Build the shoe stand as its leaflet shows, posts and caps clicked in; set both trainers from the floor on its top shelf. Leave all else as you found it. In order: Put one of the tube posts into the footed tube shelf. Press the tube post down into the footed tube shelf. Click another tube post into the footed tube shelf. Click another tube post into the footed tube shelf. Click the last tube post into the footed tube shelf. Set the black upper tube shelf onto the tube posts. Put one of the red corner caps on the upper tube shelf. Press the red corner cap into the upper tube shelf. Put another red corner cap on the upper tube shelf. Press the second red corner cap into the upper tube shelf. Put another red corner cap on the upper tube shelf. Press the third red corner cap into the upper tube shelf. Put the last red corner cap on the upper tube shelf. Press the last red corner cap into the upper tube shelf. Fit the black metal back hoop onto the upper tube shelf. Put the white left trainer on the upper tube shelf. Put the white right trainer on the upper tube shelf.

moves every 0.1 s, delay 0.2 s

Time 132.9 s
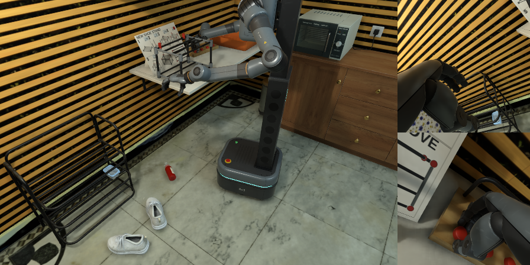C537 R490697801500600501435500576022t517527623i525566625m506566625r486566621e586628745 L462670575463591515585540466059t517491624i527415625m506415625r484415621e580611529

Rt501503499i500495499m500497499
Rt501505499i499494499
hold
Rt500507499i500495499m500497499r500499500
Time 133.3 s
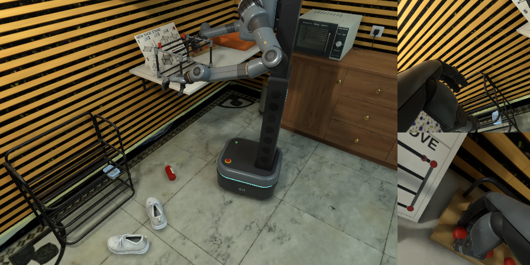C537 R490697801500600501435500576020t517528623i525565624m506564625r486559621e586628745 L462670575463591515585540466059t517491624i527415625m506415625r484415621e580611529

Ri500494499m500496499
Rr500499500
Rt501507498
Rt501508498i499493498
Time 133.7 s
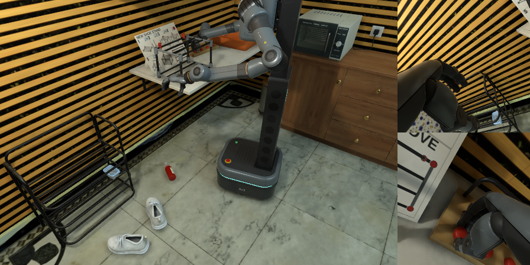C537 R490697801500600501435500576018t517529623i525565625m506563625r486558621e586628745 L462670575463591515585540466059t517491624i527415625m506415625r484415621e580611529

R500493500t501510497i499492498m500495498
R500480500
R497466501502499502500
R492457502505497505500e513490511
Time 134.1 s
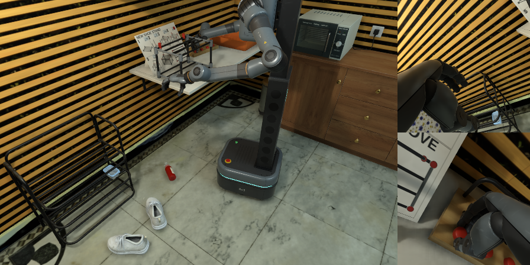C537 R490696801500600500435500576018t517529623i525564625m506563625r487557621e586628746 L462670575463591515585540466059t517491624i527415625m506415625r484415621e580611529

R487452502507495508500
R485450503509494509500
R485451503509494510500
R485450503509494510500
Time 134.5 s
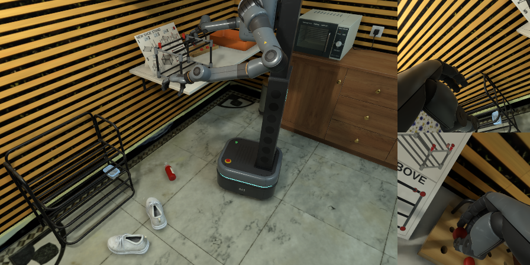C537 R486679802493599507432490573018t516529623i525564625m506563625r487557621e591624750 L462670575463591515585540466059t517491624i527415625m506415625r484415621e580611529

R484451501509494509500
R482451498508494509500
R479454490507493508500e497491506
R477460480506493505500e494491506
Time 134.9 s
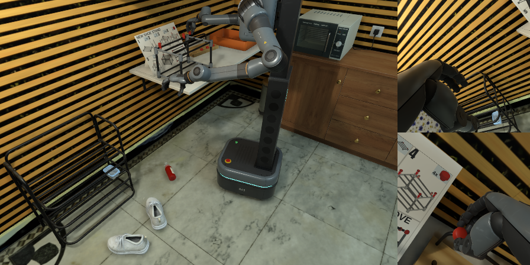C537 R479657803478596519429470564018t516529623i525564625m506563625r487557621e594621752 L462670575463591515585540466059t517491624i527415625m506415625r484415621e580611529

R476470469504492502500
R475480461501492500500
R476490455499493497500
R477497452498494495500
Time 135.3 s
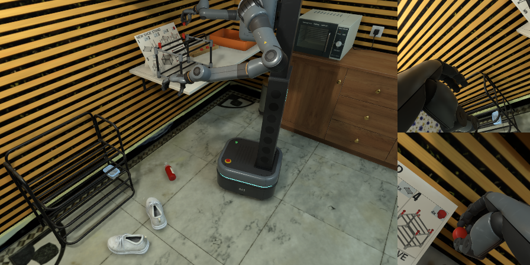C537 R469639795468591525425459553018t516529623i525564625m506563625r487557621e591618754 L462670575463591515585540466059t517491624i527415625m506415625r484415621e580611529

R477500452497494494500
R478501452497494494500
R478501451497494494500
R478500451497494494500e472498491
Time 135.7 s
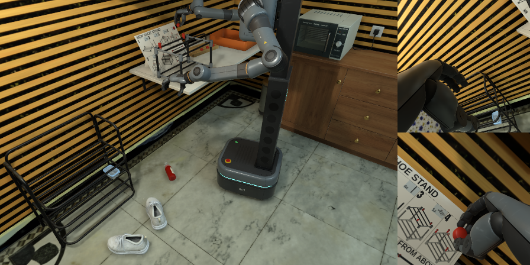C537 R459637774471594519418466546018t516529623i525564625m506563625r487557621e581619752 L462670575463591515585540466059t517491624i527415625m506415625r484415621e580611529

R478500452497494494500e471496490
R478501452497494494500e470497487
R478501452497494494500e469498485
R478500451497494495500e469496483
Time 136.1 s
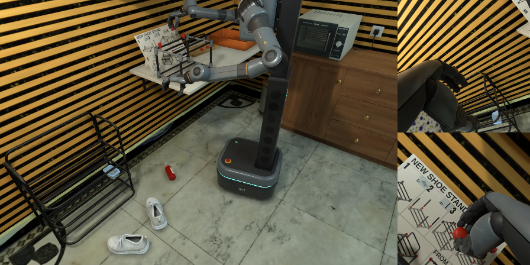C537 R449637752479597513412475539018t516529623i525564625m506563625r487557621e569618748 L462670575463591515585540466059t517491624i527415625m506415625r484415621e580611529

R478500451497494495500
R479501452497494494500
R479501452498494494500
R478500451498494494500
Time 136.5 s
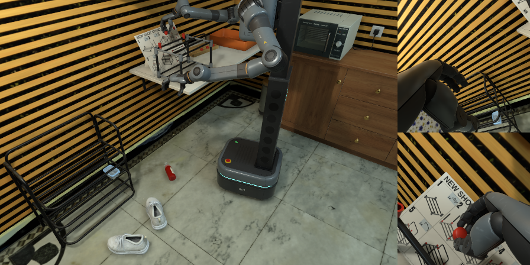C537 R440638731486599507407485532018t516529623i525564625m506563625r487557621e555617740 L462670575463591515585540466059t517491624i527415625m506415625r484415621e580611529

R478500451497494495500
R478501451497494495500
R482506460498495495500
R489514476
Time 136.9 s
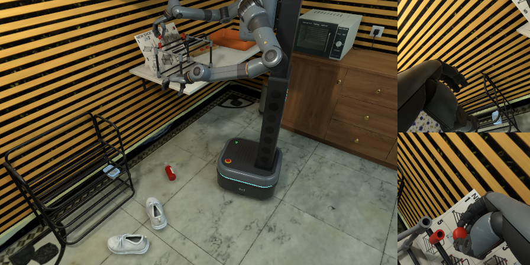C537 R430638709495600503403495524018t516529623i525564625m506563625r487557621e541612728 L462670575463591515585540466059t517491624i527415625m506415625r484415621e580611529

R496516490499499499500
R500509498
hold
Rt503510498
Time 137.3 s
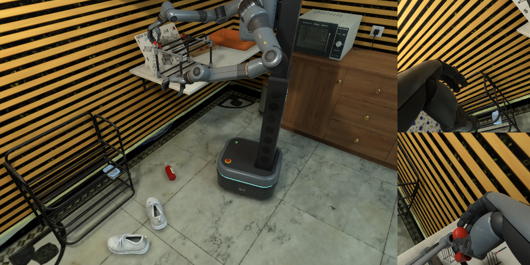C537 R425643697501600501402500519018t516529623i525564625m506563625r487557621e535610719 L462670574463591515585540466059t517491624i527415625m506415625r484415621e580611529

hold
R499500500
R499501501
R499502501
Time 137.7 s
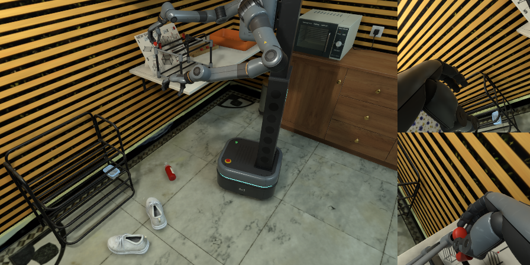C537 R425644697500600500402500519018t517529623i525564625m506562625r487557621e535610719 L462670575463591515585540466059t517491624i527415625m506415625r484415621e580611529

R500505501
R500507501
R500508500t500511497m500497499
R500507500
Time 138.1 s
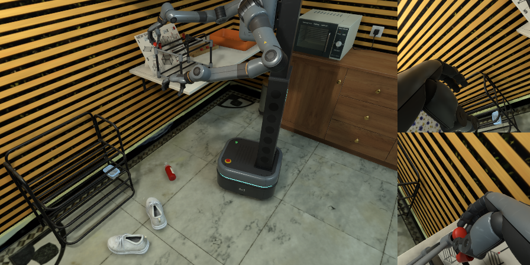C537 R425645697500600500402500519018t518529623i525564625m506562625r487557621e535610719 L462670575463591515585540466059t517491624i527415625m506415625r484415621e580611529

R500507500
R500505500
hold
hold
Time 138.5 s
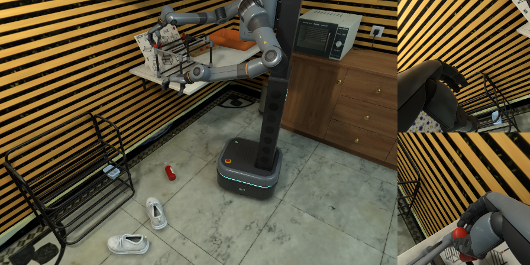C537 R425648697500600500402500519018t517529623i525564625m506562625r487557621e535611718 L462670575463591515585540466059t517491624i527415625m506415625r484415621e580611529

hold
Rt501505499i500496499m500498499
Rt501500500i500499500m500499500
Rt500499500i500501500m500501500r500501500
Rt500499500i500502500m500502500r500502500
Rt500498500i500503500m500503500r500503500
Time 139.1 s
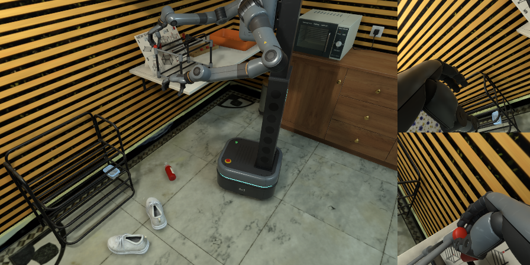C537 R425649697500600500402500519019t517528623i525564625m506563625r487557621e535611718 L462670575463591515585540466059t517491624i527415625m506415625r484415621e580611529

Rt500497500i500503500m500503500r500504500
Rt500492500i501508500m500510500r499511500
Ri501508500m500510500r499515500
hold
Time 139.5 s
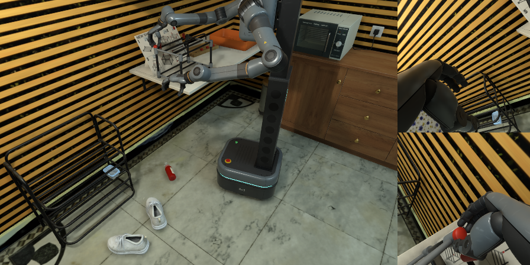C537 R425649697500600500402500519024t517526624i525567625m506566625r486560621e535611718 L462670575463591515585540466059t517491624i527415625m506415625r484415621e580611529

hold
hold
hold
R500495500
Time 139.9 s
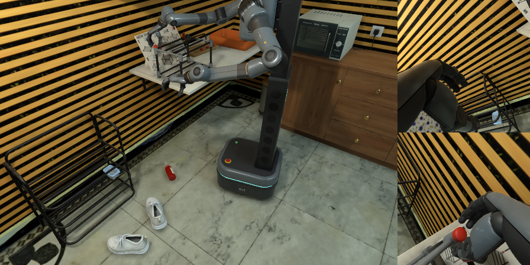C537 R425649697500600500402500519040t517519623i526575625m506575625r485575621e535611718 L462670575463591515585540466059t517491624i527415625m506415625r484415621e580611529

R500486501e500495505
R498483501500500503500e500495507
R494487502501500508500
R491493503502500511500
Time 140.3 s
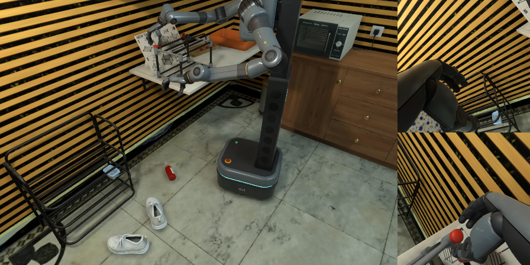C537 R424645698499600501402499519040t517519623i526575625m506576625r485575621e535610719 L462670575463591515585540466059t517491624i527415625m506415625r484415621e580611529

R490497504502500512500
R491502503502500511500
R495508502501500507500
R499512501
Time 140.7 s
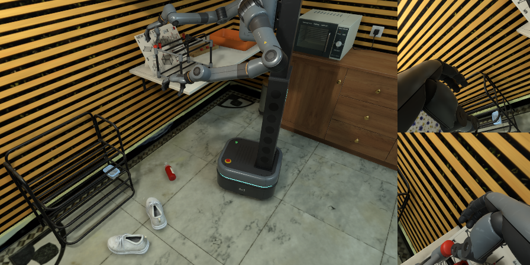C537 R420642699483599503403483519040t517519623i526575625m506576625r485575621e537612721 L462670575463591515585540466059t517491624i527415625m506415625r484415621e580611529

R500512500
R501515500
R500520501
R499524502t501497501
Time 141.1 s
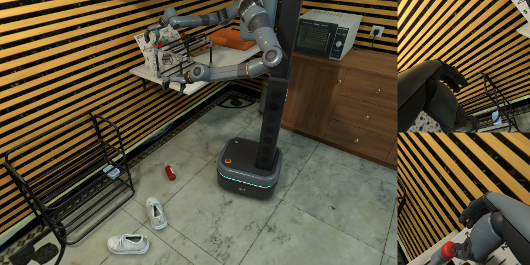C537 R419644699479598504404479519039t516520623i526575625m506576625r485575621e538614721 L463669575462591515585541466059t517491624i527415625m506415625r484415621e580611529

R499528503
R498531504t503494502
Rt503492502
R496530504t503490503
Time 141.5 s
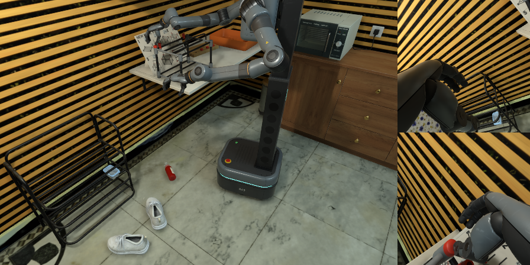C537 R421645698479598503404478518034t515524622i526575625m506576625r485575621e538614721 L464669574462591516585541466059t517491624i527415625m506415625r484415621e580611529

Rt503488503
Rt504486503
R495522504t504482503i500503500m500502500r500503500
R495508504t504480503
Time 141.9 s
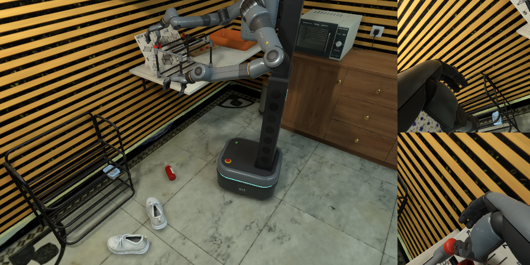C537 R421645698479598503404479518034t516525622i526575625m506576625r485575621e538614721 L464669574462591516585541466059t517491624i527415625m506415625r484415621e580611529

R497494508501502501500t504479502m500502499
R503482515501503503500t503480501
R513478527502505505500t500493500e513501522
R521485540502507506500t497507499
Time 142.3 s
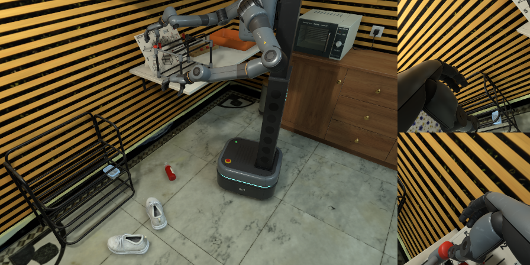C537 R419643701480598504404479519053t520508625i526578625m506577625r485578621e538614722 L462670575463592515585540466059t517491624i527415625m506415625r484415621e580611529

R523496548502507506500t497511499 L502499501
R520501550502507505500t498509499
R519503549502508505500 L498501501
R520502548502508505500
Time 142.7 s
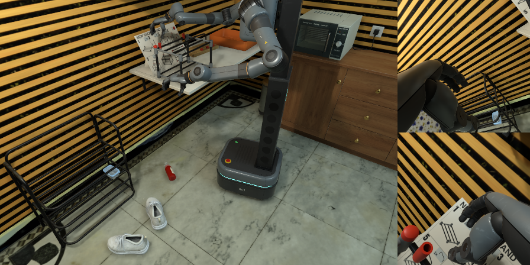C537 R428638719472596509409471528049t518512624i526578625m506578624r485578621e547617732 L463669575462591515585541466059t517491624i527415625m506415625r484415621e580611529

R521501547502508505500e527504519
R521500547502507505500 L502499499
R522502548502507505500
R522505547502508504500
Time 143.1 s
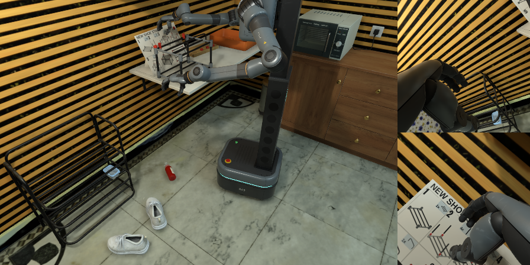C537 R436638740466593516415463537047t517515624i526578625m506578624r485578621e559620741 L462670575463591516585540466059t517491624i527415625m506415625r484415621e580611529

R524508545501508502500 L499501500
R526510543499508501500e526501511
R529514541498508500500e525500510
R531519538497508498500e524500508
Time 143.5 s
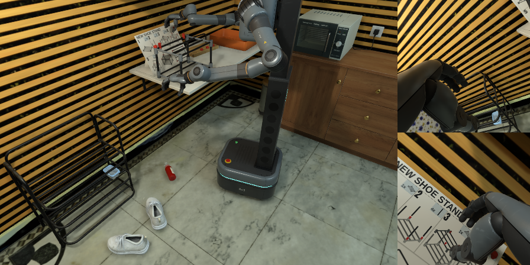C537 R446640761464591521422458546047t517515624i526578625m506578624r485578621e571622746 L462670575463591515585540466059t517491624i527415625m506415625r484415621e580611529

R532522535496508496500
R533524532495508494500
R533526530495508494500
R533527529494507494500
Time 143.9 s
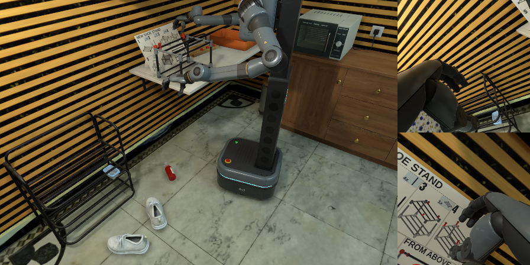C537 R460649777470593520427464557047t517515624i526578625m506578624r485578621e582622750 L462670575463591515585540466059t517491624i527415625m506415625r484415621e580611529

R534528529494507493500
R534527530494508493500e515495505
R533527529494508493500
R533527529494507493500
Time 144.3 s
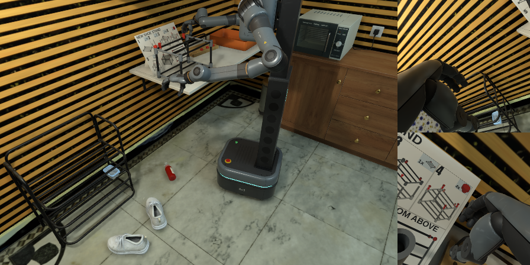C537 R475661790481597514431476568047t517515624i526578625m506578624r485578621e591622752 L462670575463591515585540466059t517491624i527415625m506415625r484415621e580611529

R534527529494507493500
R534527529494507494500
R532528528495507494500
R530529526495507494500
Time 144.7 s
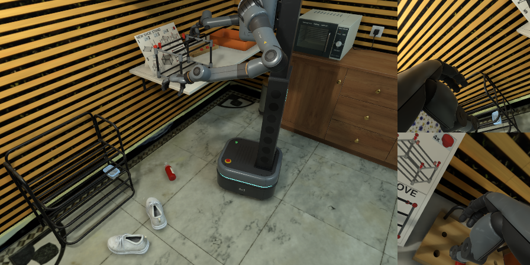C537 R490673803492599506437490577047t517515624i526578625m506578624r485578621e596620753 L462670575463591515585540466059t517491624i527415625m506415625r484415621e580611529

R522529519496505496500
R511528509498502498500
R503521502500501499500
R500510500
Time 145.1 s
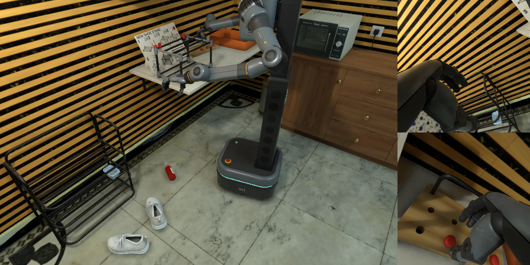C537 R502686813499600500444500583047t517515624i526578625m506578624r485578621e597620753 L462670575463591515585540466059t517491624i527415625m506415625r484415621e580611529

hold
hold
hold
R500508500
R500515500
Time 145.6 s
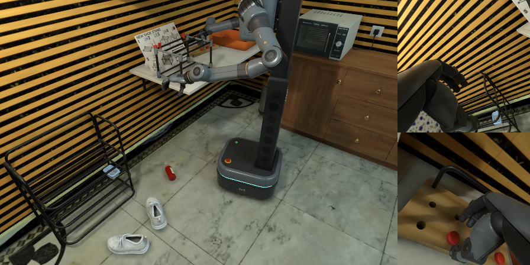C537 R502690813500600500444500583047t517515624i526578625m506578624r485578621e595622752 L462670575463591515585540466059t517491624i527415625m506415625r484415621e580611529

R500517499
R500514500
R500509500e496500500
hold
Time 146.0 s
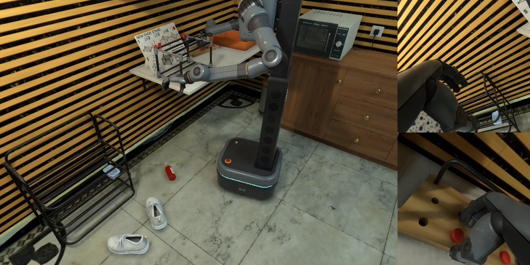C537 R502695813500600500444500583047t517515624i526578625m506578624r485578621e593624750 L462670575463591515585540466059t517491624i527415625m506415625r484415621e580611529

R501499500500500499500
hold
R500500500
Rt500502500i500496499m500498500r500497500
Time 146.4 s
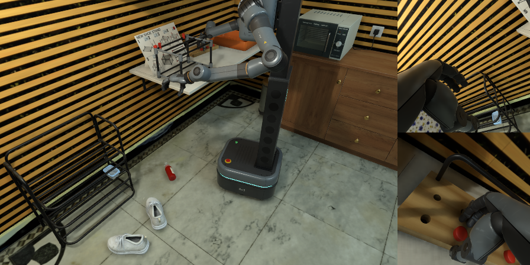C537 R503697813500600500444500583047t517515624i526578625m506578624r485578621e592624750 L462670575463591515585540466059t517491624i527415625m506415625r484415621e580611529

R500500500t500508500i499490499m500492500r501491500
R500499500t500512500i499488500m500489500r501488500
Rt500511500i499489500m500489500r501487500
R500499500t500511500i500496500m500490500r501494500
Rt500503500m500496500r500496500
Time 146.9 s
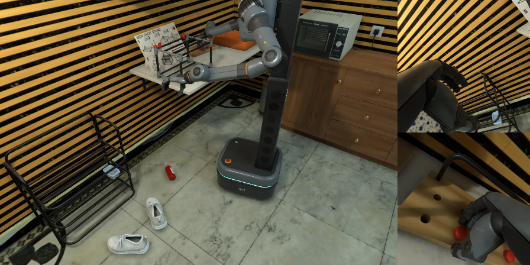C537 R502697813500600500444500583033t517521624i526569624m506571624r485570621e592624750 L462670575463591515585540466059t517491624i527415625m506415625r484415621e580611529

Rt500503500m500497500
Rt500502499i500496499m500499499r500495500
Rt500506498i499494499m500498499
Rt500507498
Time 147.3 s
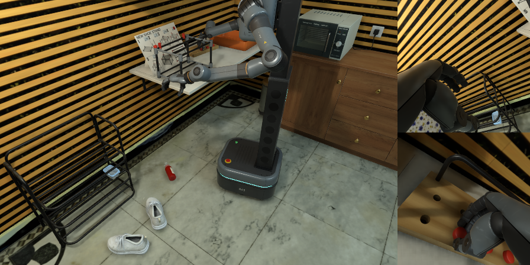C537 R502697813500600500444500583020t517528624i525566625m506564625r486563621e592623750 L462670575463591515585540466059t517491624i527415625m506415625r484415621e580611529

Ri500494499m500497499r500498499
hold
hold
R500487499t501507498
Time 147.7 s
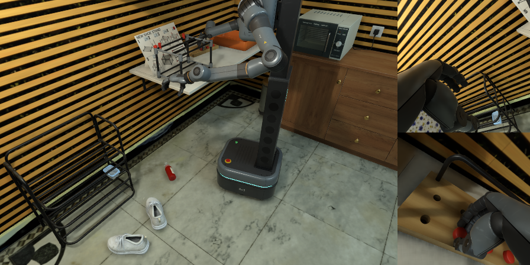C537 R502697813500600500444500583018t517529623i525564625m506564624r486559621e592623750 L462670575463591515585540466059t517491624i527415625m506415625r484415621e580611529

R500474497501499501500
R498466486503497503500m500498500r500504500
R495463474505495505500t500502500i500498500
R494462467506494506500t499495502i500503501m500500501
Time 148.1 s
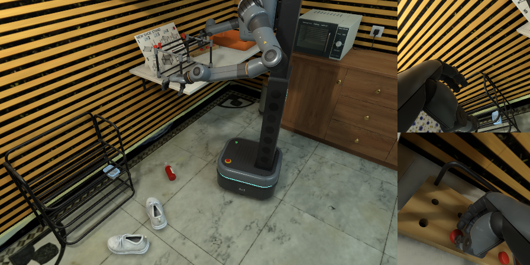C537 R502691812500600501444499583009t517535622i525560624m506561624r486558621e595622751 L462670575463591515585540466059t517491624i527415625m506415625r484415621e580611529

R493463465506493507500t499496502i500502501
R492463464506493507500i500503501e522495500
R492463464507493507500
R494470471506494506500
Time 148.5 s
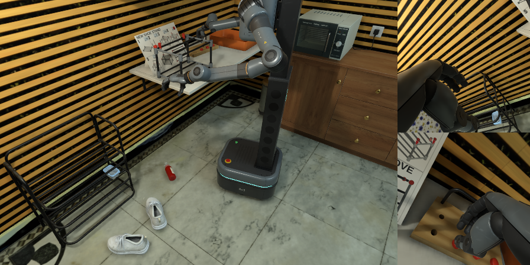C537 R500675799491599509437487577012t517533623i525561624m506561624r486562621e607621752 L462670575463591515585540466059t517491624i527415625m506415625r484415621e580611529

R497486486
R499497497500499500500
hold
hold
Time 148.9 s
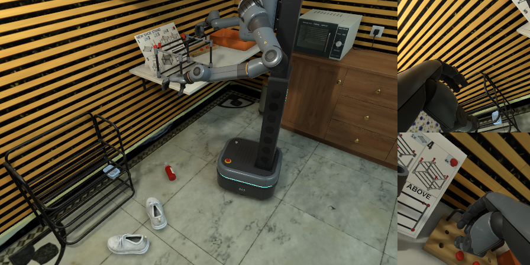C537 R497663787482597516433476570013t517532623i525562625m506561625r486562621e612620751 L462670575463591515585541466059t517491624i527415625m506415625r484415621e580611529

hold
R503507511498502498500t500499500i500501500m500501500r500501500
R505514523496505496500t500493500i501506500m500507500r499507500
R505519531494506494500t500488500i501512500m500512500r499512500
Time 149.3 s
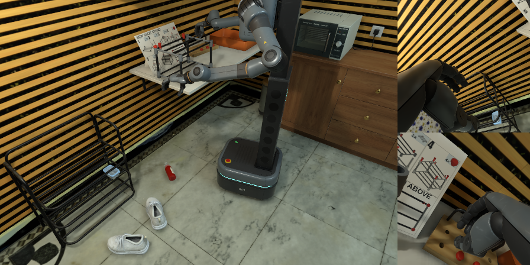C537 R497664787482597515432477570013t517532623i525562625m506561625r486562621e612619751 L462670575463591515585540466059t517491624i527415625m506415625r484415621e580611529

R506523534493507493500t500485500i501515500m500515500r499514500
R507523535493507494500r499510500
R507523534494507494500
R506524528495506495500
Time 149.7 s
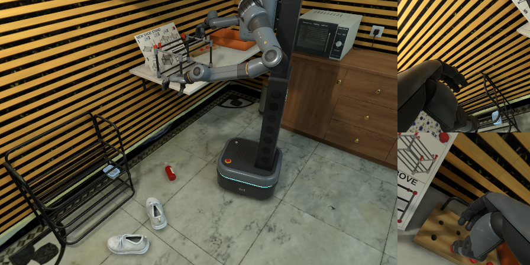C537 R500671800492599508438489577034t517521624i526573625m506572625r485573621e607619753 L462670575463591515585540466059t517491624i527415625m506415625r484415621e580611529

R504527519497504496500
R502527510499502498500
R501524503
R501514500
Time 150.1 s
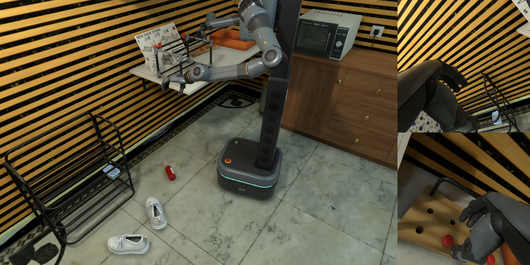C537 R502682812500600500444500583046t517516623i526578625m506578625r485578621e598620753 L462670575463591515585540466059t517491624i527415625m506415625r484415621e580611529

hold
R500500500
hold
R500502500
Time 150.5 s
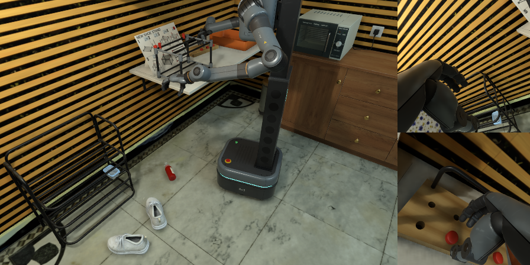C537 R503689813500600500444500583046t517515623i526578625m506578625r485578621e595622752 L462670575463591515585540466059t517491624i527415625m506415625r484415621e580611529

R500509500
R500516500
R499519499
R499517500
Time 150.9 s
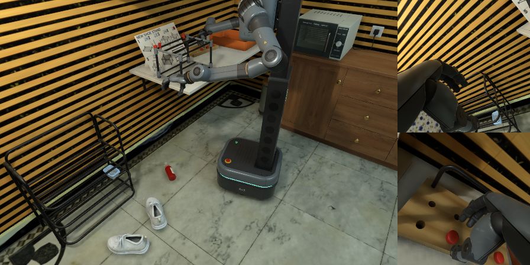C537 R503691813500600500444500583046t517515623i526578625m506578625r485578621e595622751 L462670575463591515585540466059t517491624i527415625m506415625r484415621e580611529

R500510500
hold
hold
hold
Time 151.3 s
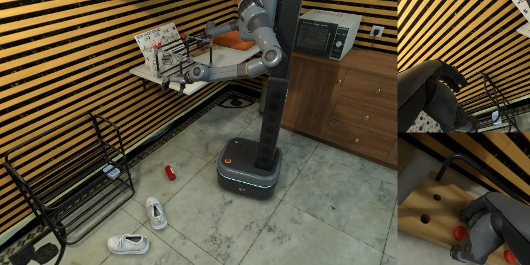C537 R502697813500600500444500583046t517515623i526578625m506578625r485578621e592625749 L462670575463591515585540466059t517491624i527415625m506415625r484415621e580611529

hold
Rt500506500i499494500m500494500r500495500
Rt500512500i499489500m500489500r501489500
Rt500512500i499488500m500488500r501488500
R500501500499500500500t500511500i499487500m500489500r501489500
